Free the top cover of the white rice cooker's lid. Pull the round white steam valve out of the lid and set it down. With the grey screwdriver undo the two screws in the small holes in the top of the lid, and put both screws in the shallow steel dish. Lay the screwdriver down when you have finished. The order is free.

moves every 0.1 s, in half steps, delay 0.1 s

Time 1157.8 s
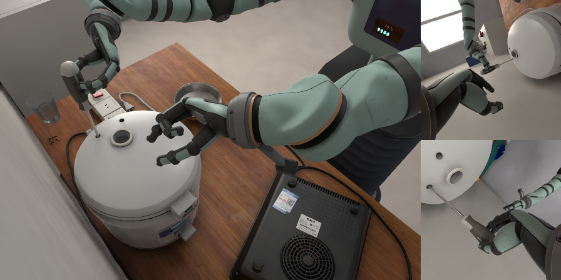C553 R443596352442508419582502442023t513520604i520556606m505556605e505611441 L483588312419547464541500409015t513480604i513441605m505463562e595554328

R503488495504524497500
R504492491505544498500
R507494490504554500500
R510496489503558499500
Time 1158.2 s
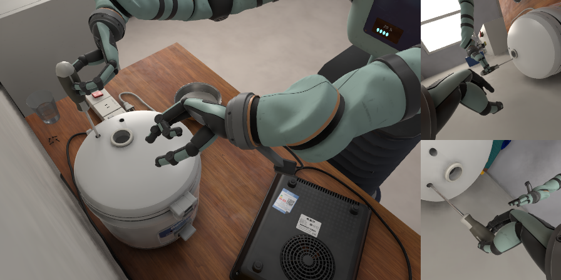C553 R442596351429512431570503428023t515520605i520556606m505556605e505612446 L482588312419547464541500409015t513480604i513441605m505463562e595554328

R510496485503556499500
R505496480504562500500t501518495m500493498
R499496479504576502500
R496496480504586502500
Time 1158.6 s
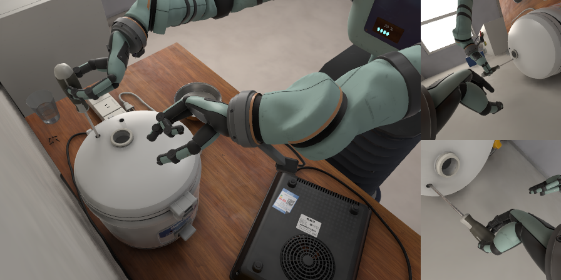C553 R442596350406514469532506405023t514520605i520556606m505556605e506614444 L483588312419547464541500409015t513480604i513441605m505463562e595554328

R494496480504592502500
R499494479505588504500
R502494481507578503500
R503494488507556503500
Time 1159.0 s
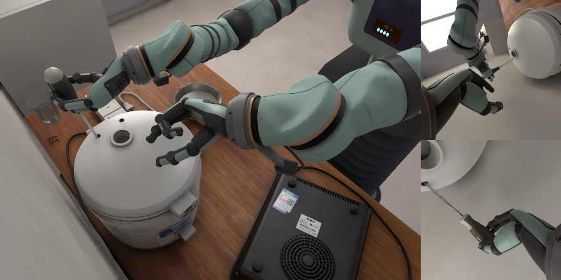C553 R439596347406513533468509406023t513520605i520556606m506556605e517614415 L483588312419547464541500409015t513480604i513441605m505463562e595554328

R506494496
R504498500500506500500
R503504504
R503506504
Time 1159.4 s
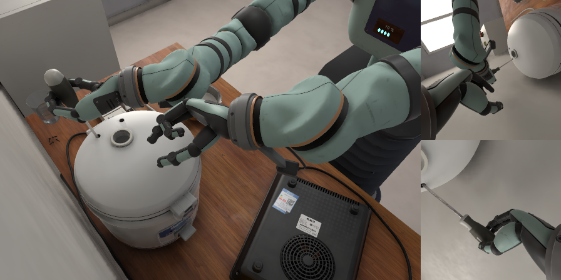C553 R439596346417510555446511417023t513520605i520556606m506556605e523603403 L483588312419547464541500409015t513480604i513441605m505463562e596554328

hold
hold
R505498503
R506500505
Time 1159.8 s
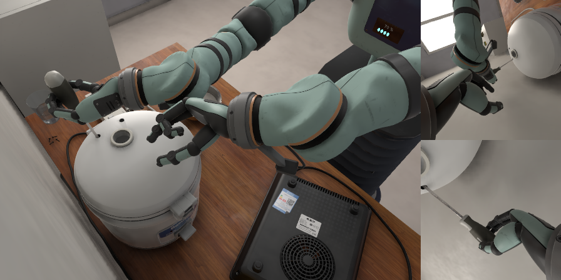C553 R439597346417511555446511417023t512520604i520556606m506556605e523603403 L483588312419547464541500409015t513480604i513441605m505463562e595554328

R506500510499498502500
R507500512496484503500
R509500513495470502500
R510500516496466500500
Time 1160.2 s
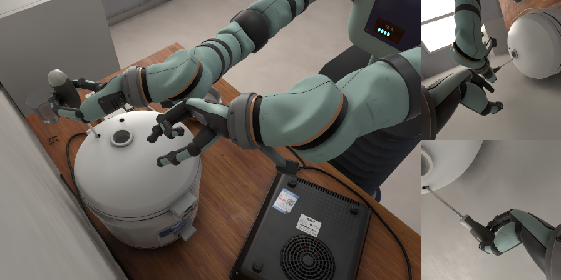C553 R440597347414510551450510414023t512520604i520556606m506556605e521609407 L483588312419547464541500409015t513480604i513441605m505463562e595554328

R510502516496464500500
R508502515495464502500
R506502514496464503500
R507502512496464503500t505518495m500492497
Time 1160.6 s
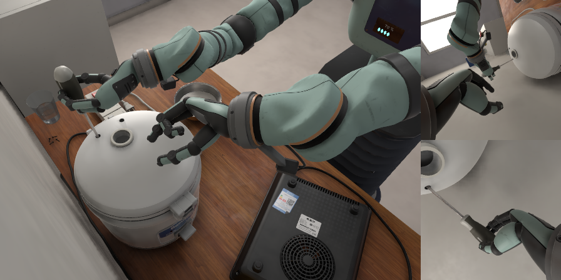C553 R442597349404511526475506403023t512520604i520556606m505556606e516619420 L483588312419547464541500409015t513480604i513441605m505463562e595554328

R507502512497464501500
R506502514497462501500
R505504513496462503500
R504504511499462502500
